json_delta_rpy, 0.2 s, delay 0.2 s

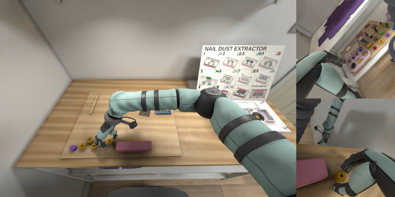R 354 168 829, 0 0 -100, -60 80 0, 34, tips 12 16 104, 20 63 105, 5 63 105. L 70 332 469, 0 0 -100, -100 0 0, 81, tips 13 10 103, 18 -89 104, 3 -89 105. Base. Head 0 38. Camera 175 2 1309, 66 0 -75, 0 -100 0

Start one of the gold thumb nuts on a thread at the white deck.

{"right": {"position": {"x": -0.1, "y": -1.1, "z": -0.6}}}
